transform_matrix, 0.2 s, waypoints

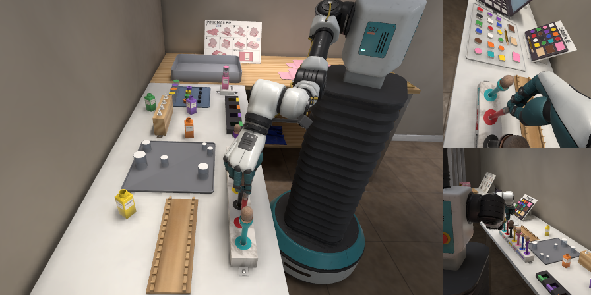R 713 -168 170, 0 0 -100, 100 -1 0, 0, tips 16 44 124, 25 51 126, 6 52 125, -10 43 56, -22 42 51. Base. Camera 1169 5 620, -72 -39 -57, -49 87 3
matrix: 0.005 1.000 0.003 0.713 1.000 -0.005 0.001 -0.168 0.001 0.003 -1.000 0.170; gripper: 0.000; thumb: 0.016 0.044 0.124; index: 0.025 0.051 0.126; middle: 0.006 0.052 0.125; ring: -0.010 0.043 0.056; little: -0.022 0.042 0.051
base: 0.000 0.000 0.000

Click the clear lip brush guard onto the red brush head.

matrix: 0.005 1.000 0.002 0.713 1.000 -0.005 0.002 -0.167 0.002 0.002 -1.000 0.169; gripper: 0.006; thumb: 0.016 0.034 0.124; index: 0.026 0.061 0.126; middle: 0.006 0.063 0.125; ring: -0.010 0.041 0.062; little: -0.021 0.039 0.054
